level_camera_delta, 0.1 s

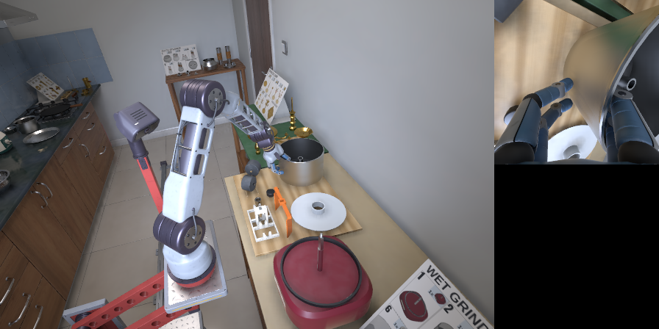R 73 778 1080, 34 92 19, 81 -39 43, 11, tips 18 -12 146, 18 15 146, -18 15 146, -18 -15 146. Base. Camera 870, -7 56 82, 99 12 0

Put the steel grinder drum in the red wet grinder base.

R500500500500500500492t500505500i500496500m500496500r500504500
